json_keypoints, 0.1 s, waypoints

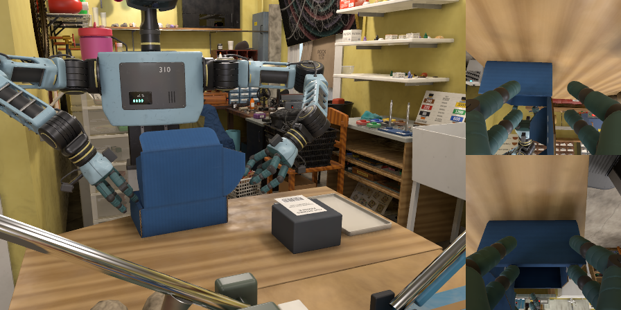R 420 -94 954, -10 58 -81, -98 -18 -1, 56, tips 19 -36 131, 19 36 131, -19 36 130, -19 -36 130. L 434 235 979, 11 -76 -64, 98 17 -3, 49, tips 19 33 131, 19 -32 131, -19 -32 131, -19 33 131. Base. Camera 1383 -44 1290, -95 22 -24, 23 97 -1
{"right": {"points": [431.8, -163.0, 1051.1, 457.1, -87.1, 954.0, 382.5, -100.6, 953.6], "thumb": [18.5, -36.1, 131.2], "index": [18.6, 35.9, 131.4], "middle": [-18.6, 36.2, 129.9], "ring": [-18.6, -36.3, 130.2]}, "left": {"points": [420.4, 325.7, 1055.8, 468.2, 240.8, 977.6, 399.8, 228.9, 979.5], "thumb": [18.6, 33.2, 131.0], "index": [18.6, -32.4, 130.8], "middle": [-18.6, -32.1, 130.9], "ring": [-18.6, 32.6, 131.3]}, "base": [0.0, 0.0, 0.000]}

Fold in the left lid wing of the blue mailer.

{"right": {"points": [430.9, -160.4, 1040.9, 456.8, -85.5, 943.0, 381.6, -98.9, 942.7], "thumb": [18.5, -36.4, 131.1], "index": [18.6, 36.3, 131.4], "middle": [-18.6, 36.2, 131.0], "ring": [-18.6, -36.0, 130.9]}, "left": {"points": [480.6, 350.7, 1066.5, 530.1, 259.8, 996.4, 460.7, 247.8, 998.3], "thumb": [18.6, 33.6, 130.8], "index": [18.6, -33.3, 130.8], "middle": [-18.6, -32.9, 130.9], "ring": [-18.6, 33.4, 131.4]}, "base": [0.1, 0.4, 0.000]}
